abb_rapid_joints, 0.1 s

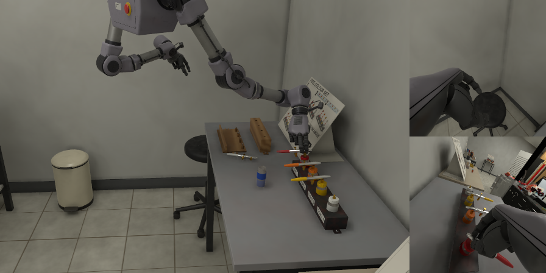R joints 23 13 47 -21 -92 143, 425 -512 121, 11 -17 -98, -81 -59 1, 6, tips 14 36 124, 21 57 126, 5 57 125, -12 42 56, -27 39 52. L joints -23 1 124 -14 -58 63, 388 300 253, 36 -30 -88, -64 -77 0, 28, tips 15 -17 125, 23 -76 126, 5 -43 74, -11 -40 66, -27 -38 59. Torso joints 718. Base. Camera -734 -1442 826, 53 74 -42, 82 -58 1
T_ROB_R: MoveAbsJ [23.0,12.9,47.1,-20.9,-92.5,143.3], vmax, fine, tool0;
T_ROB_R: g_MoveTo 5.8;
T_ROB_R: Set_thumb [14.4,36.3,123.8];
T_ROB_R: Set_index [21.3,57.0,125.9];
T_ROB_R: Set_middle [5.0,57.3,124.8];
T_ROB_R: Set_ring [-11.7,41.8,56.1];
T_ROB_R: Set_little [-27.5,38.9,51.8];
T_ROB_L: MoveAbsJ [-22.9,1.3,124.0,-14.3,-58.4,63.2], vmax, fine, tool0;
T_ROB_L: g_MoveTo 28.0;
T_ROB_L: Set_thumb [15.3,-16.7,124.6];
T_ROB_L: Set_index [23.1,-75.9,126.0];
T_ROB_L: Set_middle [5.0,-43.4,74.0];
T_ROB_L: Set_ring [-11.3,-40.2,65.9];
T_ROB_L: Set_little [-27.1,-37.8,59.1];
Set_torso [717.8];
Set_base [0.0,0.0,0.0];

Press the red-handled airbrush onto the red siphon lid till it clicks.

T_ROB_R: MoveAbsJ [22.2,13.3,48.3,-21.1,-91.4,137.2], vmax, fine, tool0;
T_ROB_R: g_MoveTo 0.0;
T_ROB_R: Set_thumb [19.1,68.1,108.3];
T_ROB_R: Set_index [19.3,37.0,116.9];
T_ROB_R: Set_middle [5.0,42.4,116.9];
T_ROB_R: Set_ring [-11.6,42.0,55.6];
T_ROB_R: Set_little [-27.3,39.1,51.3];
T_ROB_L: g_MoveTo 27.8;
T_ROB_L: Set_thumb [15.2,-16.8,124.6];
T_ROB_L: Set_index [23.3,-76.3,126.0];
T_ROB_L: Set_middle [5.0,-43.2,73.4];
T_ROB_L: Set_ring [-11.4,-40.6,65.8];
T_ROB_L: Set_little [-27.1,-37.8,59.2];
